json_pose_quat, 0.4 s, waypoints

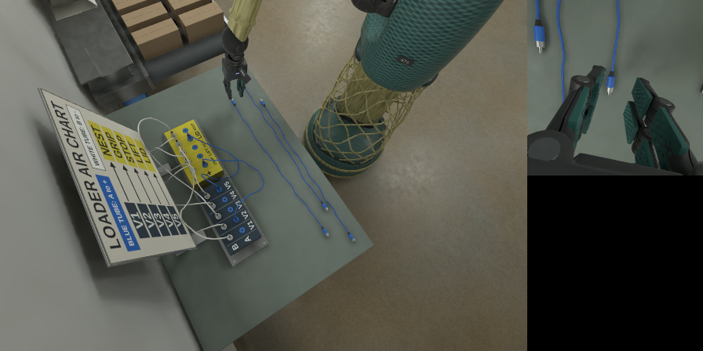R 544 -544 922, 10 -3 -99, 73 -68 9, 34. Base. Camera 1116 -165 1809, -32 -12 -94, -45 89 4
{"arm": {"position": [0.544, -0.544, 0.922], "rotation": [0.032, 0.916, 0.397, 0.039], "gripper": 0.034}, "base": [0.000, 0.000, 0.000]}

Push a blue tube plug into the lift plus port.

{"arm": {"position": [0.544, -0.544, 0.889], "rotation": [0.004, 0.905, 0.425, -0.003]}}
